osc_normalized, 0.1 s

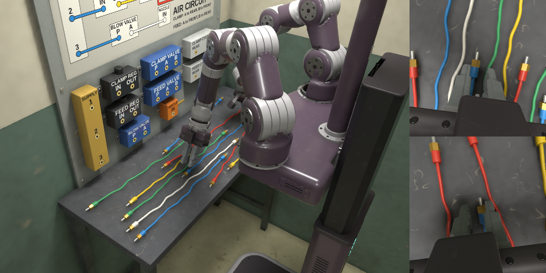R 382 -361 865, 0 -42 -91, -100 -1 0, 22. L 376 82 871, -1 43 -90, 100 1 0, 22. Base. Camera -219 857 1693, 45 -67 -59, -81 -58 3

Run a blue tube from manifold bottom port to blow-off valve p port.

[0.000, 0.000, 0.000, 0.000, 0.000, 0.000, 0.53, 0.000, 0.000, 0.000, 0.000, 0.000, 0.000, 0.53, 0.000, 0.000, 0.000]
